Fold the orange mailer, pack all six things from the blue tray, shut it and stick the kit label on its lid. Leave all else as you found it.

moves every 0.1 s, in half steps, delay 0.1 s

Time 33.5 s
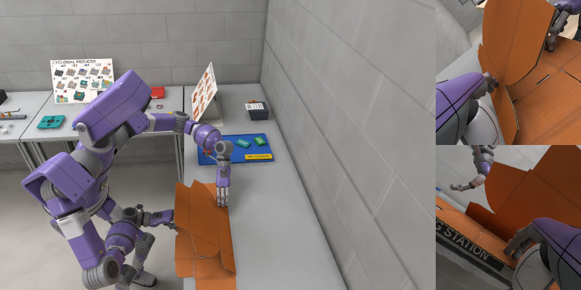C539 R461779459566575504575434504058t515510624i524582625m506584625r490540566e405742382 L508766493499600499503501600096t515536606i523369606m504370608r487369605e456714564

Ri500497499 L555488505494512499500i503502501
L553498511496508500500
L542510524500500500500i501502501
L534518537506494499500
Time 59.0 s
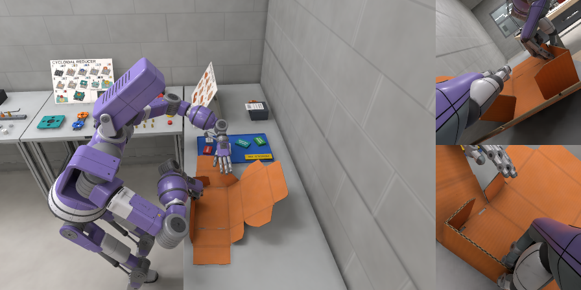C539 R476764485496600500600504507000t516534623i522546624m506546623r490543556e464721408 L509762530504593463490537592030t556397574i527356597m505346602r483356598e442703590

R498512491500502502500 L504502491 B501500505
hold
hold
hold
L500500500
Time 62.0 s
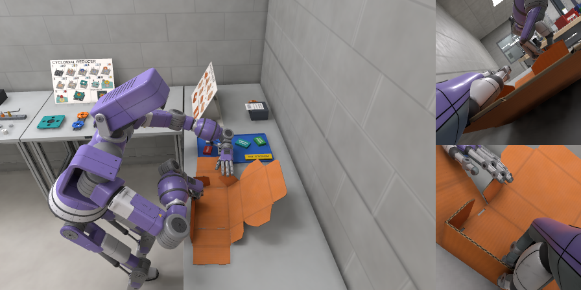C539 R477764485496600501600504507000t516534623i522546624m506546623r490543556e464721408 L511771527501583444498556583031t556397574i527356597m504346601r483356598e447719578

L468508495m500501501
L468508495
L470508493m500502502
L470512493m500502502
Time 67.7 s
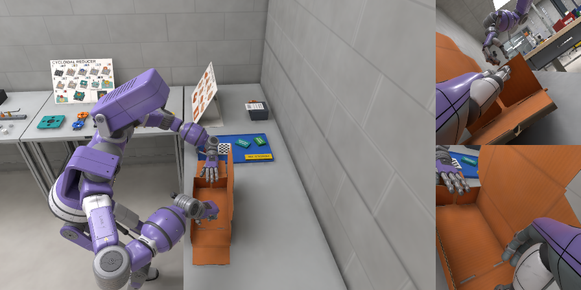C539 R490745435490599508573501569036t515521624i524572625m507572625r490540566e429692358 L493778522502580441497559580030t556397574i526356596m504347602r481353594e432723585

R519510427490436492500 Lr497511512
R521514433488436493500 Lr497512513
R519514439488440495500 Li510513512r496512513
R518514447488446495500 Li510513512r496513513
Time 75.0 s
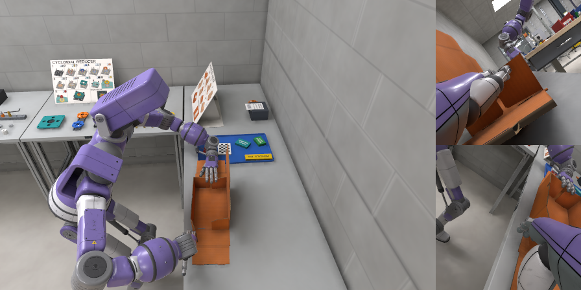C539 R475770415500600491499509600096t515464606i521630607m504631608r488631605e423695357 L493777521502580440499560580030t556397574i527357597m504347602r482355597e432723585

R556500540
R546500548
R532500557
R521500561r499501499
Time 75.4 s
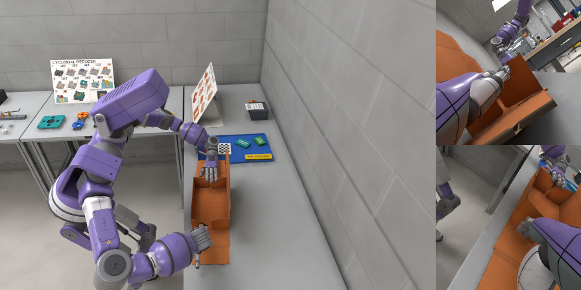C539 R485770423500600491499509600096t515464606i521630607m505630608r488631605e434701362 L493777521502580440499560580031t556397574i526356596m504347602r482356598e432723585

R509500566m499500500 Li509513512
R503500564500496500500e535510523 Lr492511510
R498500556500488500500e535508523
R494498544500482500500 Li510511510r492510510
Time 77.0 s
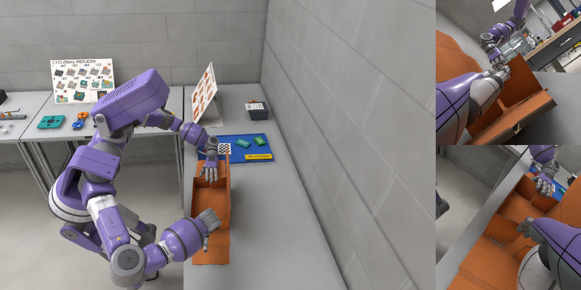C539 R491757429500600493499507600096t515464606i522630606m504630608r487631604e437698363 L493777521502580440499560580030t556397574i527357597m504347602r482355598e431723585

R510518492540500502500
R510538508546500502500
R509540514544500500500e496532508 Lr493511510
R506530510530500501500
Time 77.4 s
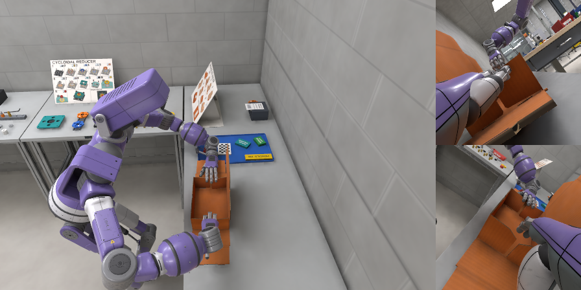C539 R493761428500598521499479598096t515464606i521629607m504630608r487631604e434703363 L493777521502580440499560580030t556397574i527357597m504347602r482355598e431723585

R504516506514500499500
R502506504504500500500
hold
hold
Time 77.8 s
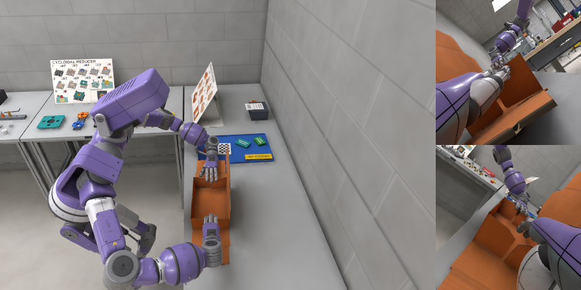C539 R494763429500595531499469595096t515464606i521629607m504630608r487631604e434705364 L493777521502580440499560580030t556397574i527356597m504347602r482355598e432723585

hold
Rt505503503i500501499 Lr494510510
Rt533524511i502505497m500505500r500501500
Rt560556506i503507495m500512500r499505499
Rt563588487i504509494m500516498r497507498 Li510512510
Rt530603465i504509492m500518493r496510495
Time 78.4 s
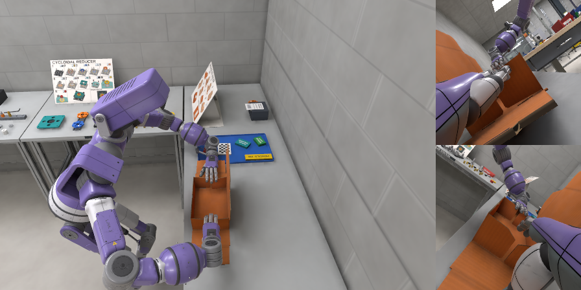C539 R494763429500595531499469595096t560497616i523635604m504639608r487635603e434705364 L493777521502580440499560580030t556397574i527357597m504347602r482354596e432723585

Rt489589461m500510495r497506497
Rt470557474i502504496 Lr494512512
R502502500i500501500m500501499r499502499 Li509511510
Rt487508499i500501500r499502498
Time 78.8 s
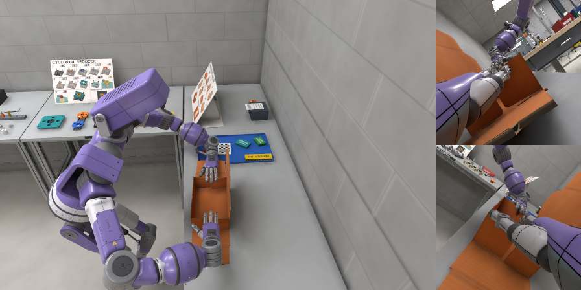C539 R494763429500595531499469595034t565599574i527643596m504652603r483642600e434705364 L493777521502580441499560580030t556397574i527357597m504347602r482354596e432723585

R500510504508500502500t494502500
R500526510520500501500r500501499
R499542514532500501500t499501500 Lr493512511
R499552518536500500500t498501500
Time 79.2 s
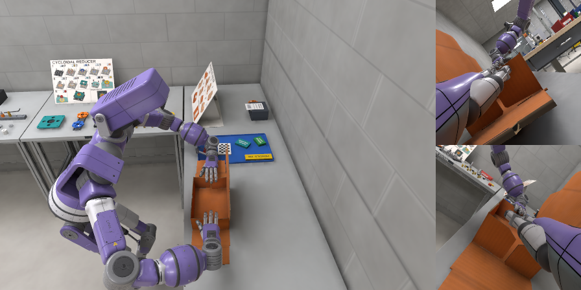C539 R493766431499592540499460592031t557603574i527644597m504653602r482645597e434710365 L493777521502580440499560580030t556397574i527357597m504347602r483354597e432723585

R499552520530500501500 Li509511511r493512511
R501544522518500499500 Lr493512511
R501534520 L496526502
R501526518 L496524502
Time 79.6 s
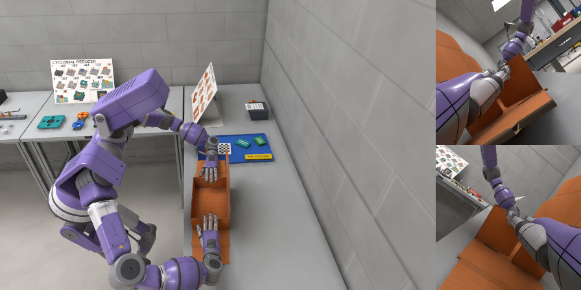C539 R493776435499583556499444583030t556604574i527644597m504653602r482645597e435719371 L493777521502580440499560580030t556397574i527356596m504347602r483356598e432723585

R499522514i501499501 L496514504514502501500
R497526514 L494496508518502501500i509512511r493511510
R494524510 L497476514522502503500
R494522506i503496505r498496505 L497462522522502503500i507510509
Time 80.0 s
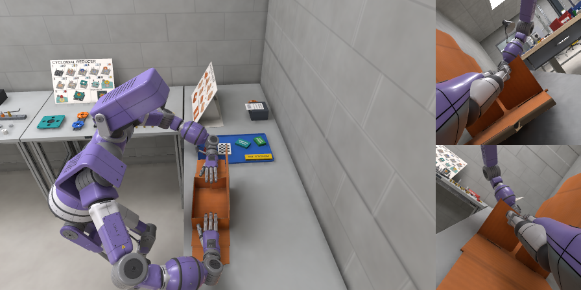C539 R493778439500582557499443582032t556604574i524648591m504653602r484649592e435721373 L492775522501583445499555583028t556397574i530361601m504347602r481361603e431719588

R496520502i504495506r497495506 L496450544522500501500i506508506r496505504
Ri504493509 L491440574522500499500i502504503r499503503
R496516500494500502500i505491511r497492510 L486436599522500499500i496495496r504493494
Ri505490512r497491511 L483438611522502501500i493491493r506490492e466426539
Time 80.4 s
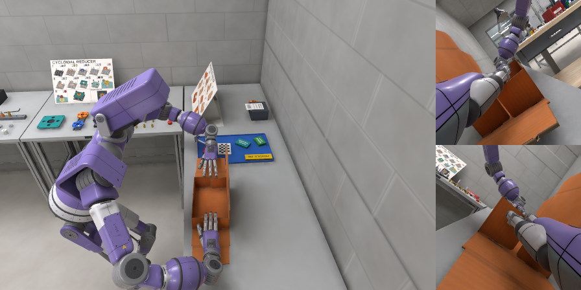C539 R493779439500581558499442581032t556604574i524649590m504653602r484650590e435722373 L490765534501591458499542591023t556397574i536370609m504347602r476367608e426708596

Ri506490512r497490512 L483444611520500501500i493491492r506491492
Ri506490512r496490512 L485452611520500501500t499499500i494493493r503495494
Ri506489512r496489512 L483472611516500501500i497495494r501497496
Ri507490511r496491511 L477492619514500501500r500497496
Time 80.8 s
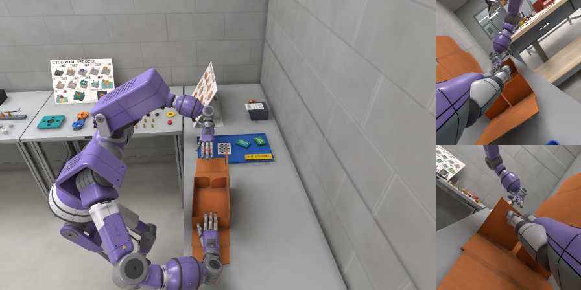C539 R493778440500581559499441581031t556604574i525647593m504653602r484648593e435722373 L487754558501596472499528596029t556396574i528359600m504347602r482358602e419696602

Ri507489512r496489511 L475506615510500502500
Rr495489511 L478512603508500502500t501500500
Ri507489512r495488512 L487512569
Ri507488512 L495508532
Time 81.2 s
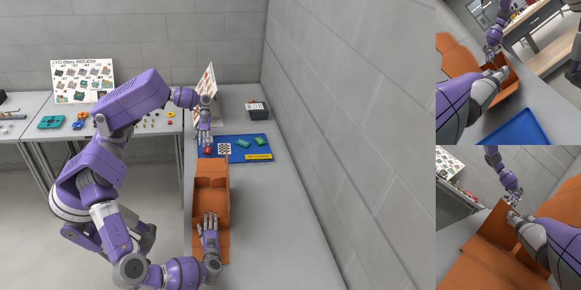C539 R493778440500581559499441581031t556604574i526646594m504653602r484646596e435722373 L482755581501598478499522598029t556396574i527357597m504347602r483358601e417694602

Ri507487513r494489511 L500504506
R494524496 Lt498500501
R494524496i507487513r494489511
Ri508487513r494488512 Lt499500500
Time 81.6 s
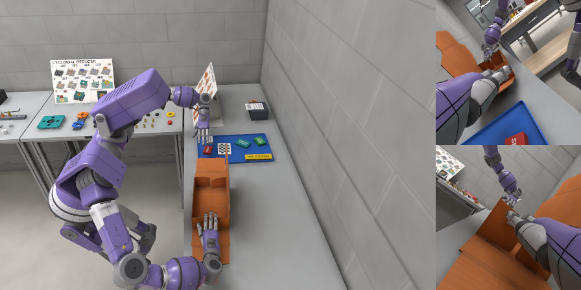C539 R493778440500580560499440580030t556604574i526645595m504653602r484645597e435722373 L481755583500598478499522598030t557397574i527357597m504347602r483358601e417694602

Lt499499500
Ri508486513 L504502498502500500500
Rr493489511
hold
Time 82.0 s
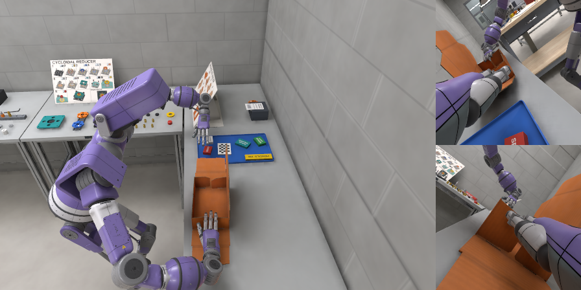C539 R493778440500580560499440580030t556604574i526644596m504653602r483645597e435722373 L481755583500598479499521598029t555396574i527357597m504347602r483358601e417694602

hold
Ri509487512r493489511
L498512502502496500500
L490532504508488502500
Rr492489511 L486552505512482501500
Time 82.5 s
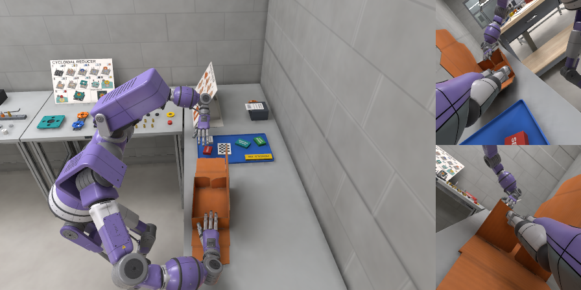C539 R493778440500580560499440580030t556604574i526644597m504653602r483646597e435722373 L481757583501598481497519598029t555396574i527357597m504347602r483358601e415694603

Ri509487512r492488511 L486564503512482501500
Ri510487512 L492564490508486500500
L499552474
L506534458498502500500
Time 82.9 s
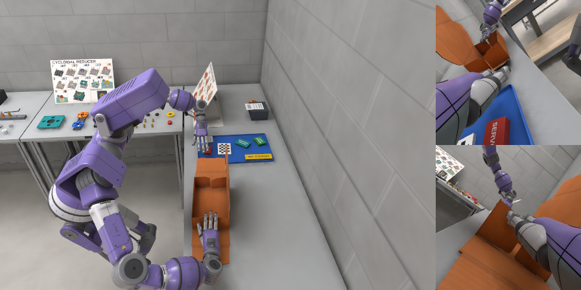C539 R493778440501580560499440580030t556604574i526644596m504653602r483645597e435722373 L478769583502599488486513598029t555396574i527357597m504347602r483358601e413695603

L510518444496504500500
Ri510486513 L515506439494506498500
L521500439490510498500e524516491
L532490447486514499500
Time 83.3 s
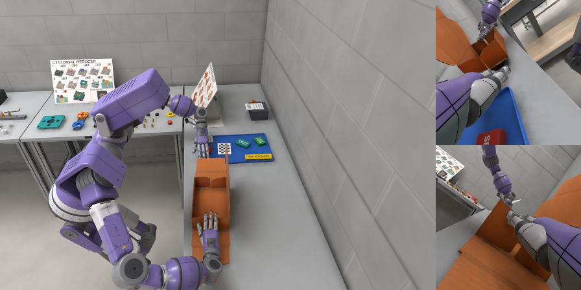C539 R493778440501580560499440580030t556604574i526644596m504653602r483645597e435722373 L481773572502599484489516598029t555396574i527357597m504347602r483358601e416698602

L542478454484514499500
L546470462486510501500
Ri509485513 L549462464488506501500
L545464468490504500500
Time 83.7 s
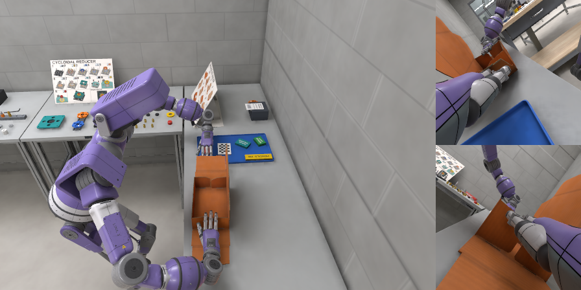C539 R493778440500580560499440580030t556604574i527644596m504653602r483645597e435722373 L489768562501597474497526597029t555396574i527357597m504347602r483358601e425703598

L539468472492502500500
Rr492489510 L529478483494502500500
Ri510486513 L516490491
hold
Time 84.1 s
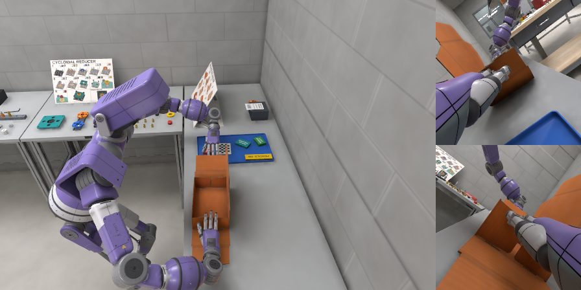C539 R493778440500580560499440580029t556604574i526643597m504653602r483644598e435722373 L495762557500595469499531595029t555396574i527357597m504347602r483358601e430705595

hold
Rr492490510
Lt504502501i499500501
Ri510486513 Lt524521509i498503504m500503502r500498497
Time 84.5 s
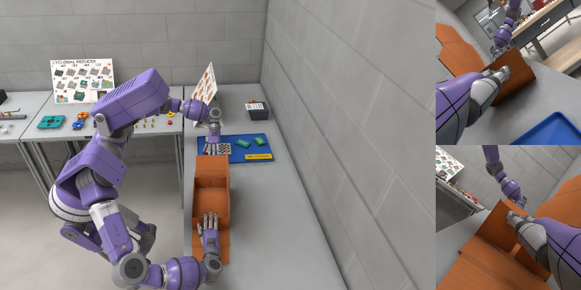C539 R493778440500580560499440580030t556604574i527644596m504653602r483646597e435722373 L496762557500595469499531595030t556396575i527357597m504347602r483358601e430705596

Lt530554525i496508507m500510505r502501499
Rr491489510 Lt510586538i496509507m500516506r504509505
Ri510486512r492488511 Lt467604533i496510506m500515503r504508502
Rr491489511 Lt435591511m500512500r503509501
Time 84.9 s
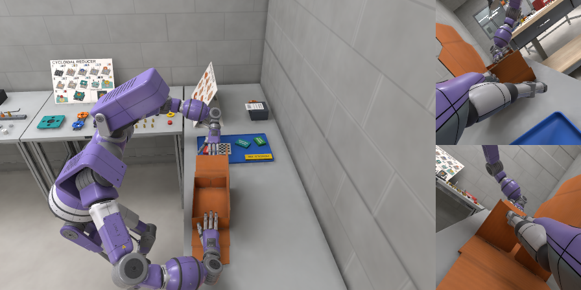C539 R493778440500580560499440580030t556604574i527644596m504653602r482645597e435722373 L495762557500595469499531595096t574476613i522366605m504363609r486366607e430705596

Rr492489511 Lt443558495r501503498
Ri510485512r492488511 Lt467528489
Rr492489511 Lt488511492r500500499
Ri510485512 Lt499505495
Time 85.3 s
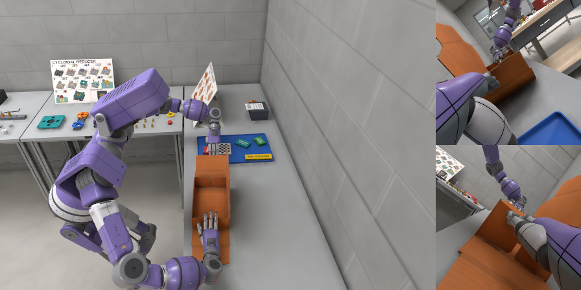C539 R493778440501580560499440580029t556604574i527642597m504653602r482645597e435722373 L495762557500595469499531595096t517535609i521370607m504369608r487369605e430705596

Ri510484513r492488511 Lt496502497
Lt499500499
Ri510485513 Lt498499501i500501501m500501501r500501501
L502496494498500500500t500493506i500507506m500507506r500507506
Rr492488511 L501492488496500500500t500488510i500512510m500512510r500512510
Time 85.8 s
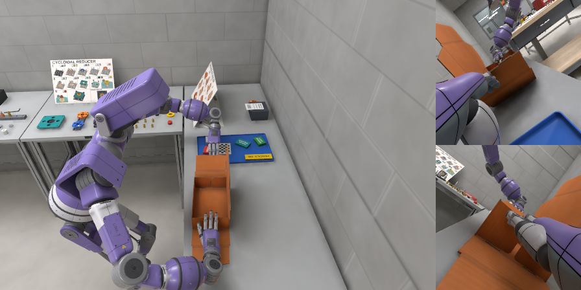C539 R493777440500580560499440580029t556604574i527642598m504653602r482645597e435722373 L495762557500595469499531595096t515536607i521370607m504370608r487370605e429705596

L499490482494500500500t500489509i500512510m500512510r500512509
Ri510486513 L499488480492498500500t500491506i500513509m500512509r500512509
L501486478490498500500t500494503i500513508m500512508r500512508
Ri510487512r492488510 L501484474490500498500t500496502i500514507m500513506r500512506
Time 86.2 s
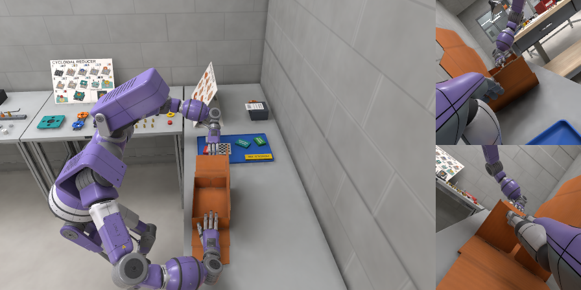C539 R493777440501580560499440580029t556604574i527643597m504653602r482645598e435722373 L495760554500593464499536593096t515523617i521385619m504385621r487384617e429705596

L503484468488500499500t500496502i500513505m500513503r500513503
Ri510487512 L502482462484500501500t500495503i500512503m500513501r500513501
Ri510487511 L502480458482500501500t500492504i500508501m500512500r500511501
Ri510488511 L502480456482500501500t500492504i500510500m500511500e502502498
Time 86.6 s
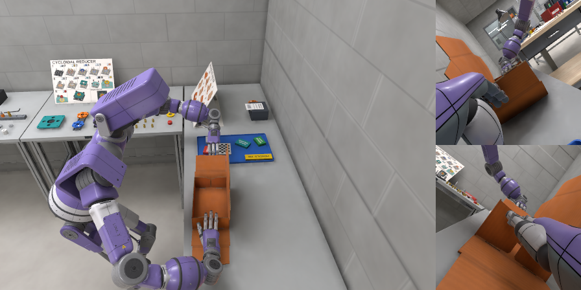C539 R493778440500580560499440580030t556604574i527644596m504653602r482644598e435722373 L495756546500589455499545589096t515517620i521401626m504401625r487401621e429707595

Rr493490510 L502482456484500501500t500489503i500504499m500505500r500506500
Ri510487512 L502486458484500499500t500489502i500504500m500503500
L502492458484500499500t500491501i500502500r500504500
L502494458482500501500t500494500r500502500
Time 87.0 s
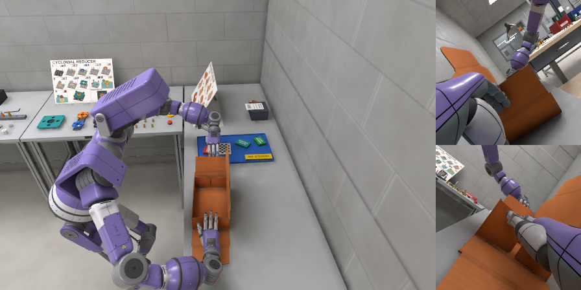C539 R493778440501580560499440580030t556604574i527644596m504653602r482645596e435722373 L495752537501584445499555584081t515505624i521408625m504410625r487408621e429708595

Rr493488512 L502496458482500501500t500495500
L502498456482500499500t500495500
Ri510486512 L502502456484500499500t500495500i500503500m500501500
L502504462486500501500t500498500i501500500m500499500e501536482
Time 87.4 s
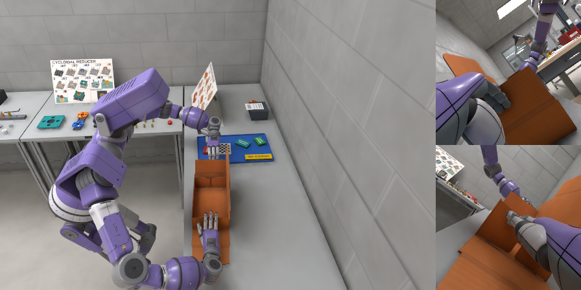C539 R493778440501580560499440580030t556604574i527644596m504653602r482646596e435722373 L495751528501576435499565576073t515498624i521410625m504411625r487410622e430713592

Ri510486512 L502508462486500501500t500499500e499544478
L500510462488500501500i500498500e497546476
L500512460490500500500e499542474
L502510462490500500500e501534476
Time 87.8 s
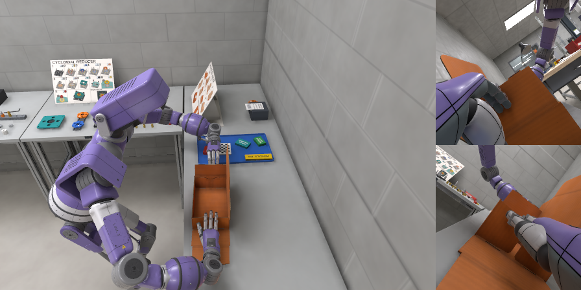C539 R493778440501580560499440580030t556604574i527643597m504653602r482646596e435722373 L495752520501570428499572570071t515497624i521411625m504410625r487410622e430722587

L503510466i500498500
L503510468
L501512470500500500500i500497500
L501512472m499498501
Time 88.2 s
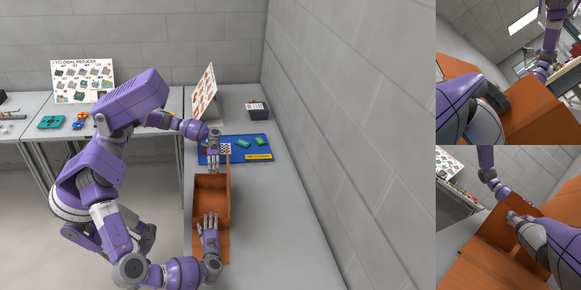C539 R493778440501580560499440580030t556604574i527643597m504653602r482646596e435722373 L496753514501567425499575567071t515496624i521410625m504412625r487410622e430725584

L501510474i500501500
L503510476i500501500
L503508484
Ri510487512 Lm500499500
